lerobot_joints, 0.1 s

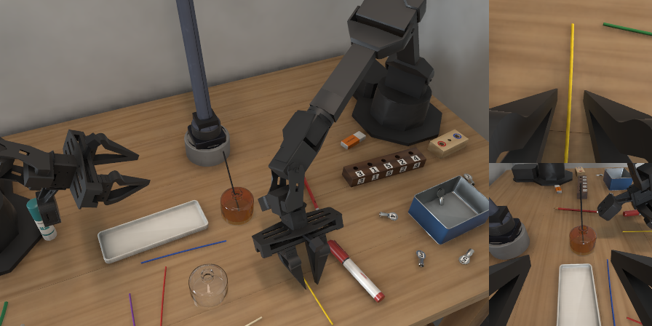R joints 46 -29 151 82 39 73, 166 -175 164, -3 88 -48, 100 5 3, 66. L joints 62 35 84 -34 53 -98, 387 47 21, 49 2 -87, 3 -100 -1, 21. Camera 721 -208 702, -66 27 -70, 38 92 0
{"right_j1.pos": 46.2, "right_j2.pos": -29.1, "right_j3.pos": 150.6, "right_j4.pos": 81.8, "right_j5.pos": 39.2, "right_j6.pos": 72.5, "right_grip.pos": 99, "left_j1.pos": 62.1, "left_j2.pos": 34.7, "left_j3.pos": 83.7, "left_j4.pos": -33.9, "left_j5.pos": 53.1, "left_j6.pos": -97.8, "left_grip.pos": 32}

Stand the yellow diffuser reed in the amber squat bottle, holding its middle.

{"right_j1.pos": 46.2, "right_j2.pos": -29.1, "right_j3.pos": 150.6, "right_j4.pos": 81.8, "right_j5.pos": 39.2, "right_j6.pos": 72.5, "right_grip.pos": 99, "left_j1.pos": 62.2, "left_j2.pos": 35.5, "left_j3.pos": 84.2, "left_j4.pos": -34.6, "left_j5.pos": 52.0, "left_j6.pos": -96.8, "left_grip.pos": 32}
